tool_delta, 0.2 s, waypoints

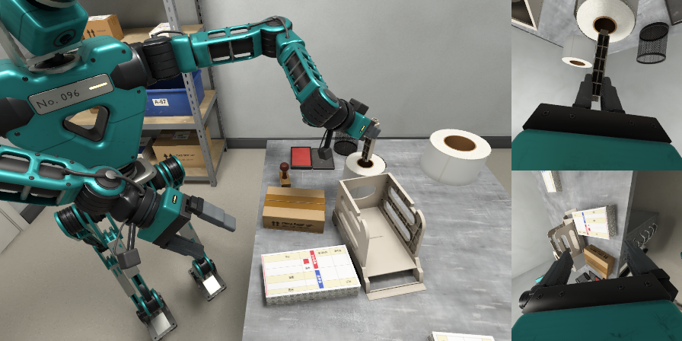R -116 431 313, 71 71 4, -70 71 -6, 94. L 255 401 592, 71 58 40, -48 0 87, 20. Camera 613, -5 65 76, 100 8 0

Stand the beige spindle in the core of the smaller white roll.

R500500500 L512500509500500500481
